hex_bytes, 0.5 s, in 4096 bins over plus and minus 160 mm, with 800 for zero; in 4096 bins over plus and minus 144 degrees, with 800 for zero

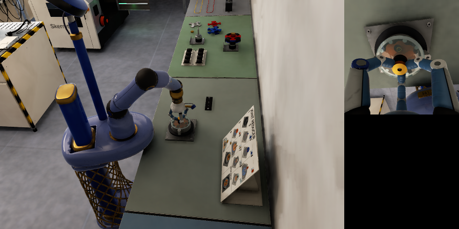R -62 1166 1316, 2 100 1, -71 2 -70, 23, tips 0 -24 132, 15 9 132, -15 9 132. Base. Camera 1249, -6 65 76, 100 9 0

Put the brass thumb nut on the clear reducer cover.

7FF7C77F57EE7FF9CCF07800800800800800800800800800800800800
